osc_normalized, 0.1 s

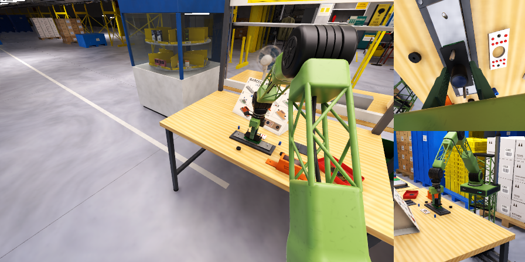R 900 188 53, 0 0 -100, 95 -30 0, 43. Base. Camera 22 226 666, 76 29 -58, 35 -93 0

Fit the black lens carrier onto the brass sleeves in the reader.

[0.001, 0.000, -0.003, 0.000, 0.000, 0.000, -0.04, 0.000, 0.000, 0.000]
